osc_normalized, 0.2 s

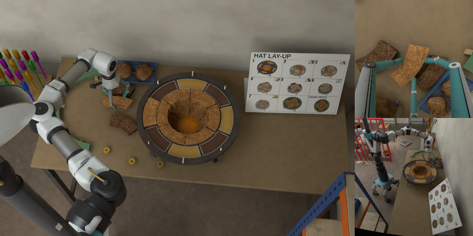R 395 -660 41, 0 0 -100, 44 -90 0, 67, tips 0 -40 199, 34 20 199, -34 20 199. Base. Camera -406 54 1748, 26 -40 -88, -86 -51 -2

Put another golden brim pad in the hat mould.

[-0.109, -0.088, 0.238, 0.000, 0.000, 0.000, 0.41, 0.000, 0.000, 0.000, 0.000, 0.000, 0.000, 0.000, 0.000, 0.000, 0.000, 0.000, 0.000]
